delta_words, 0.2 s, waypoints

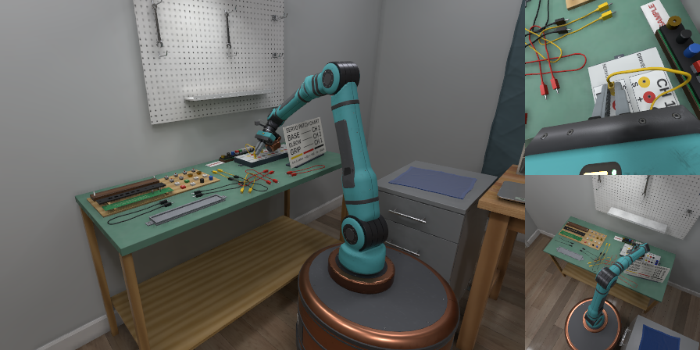R -42 441 1577, -51 75 -42, -63 0 78, 10. Base. Camera 1252, -1 34 94, 100 2 0

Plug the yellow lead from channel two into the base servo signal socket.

R down 10 near 1 tipaway 0 close 10 B500500500
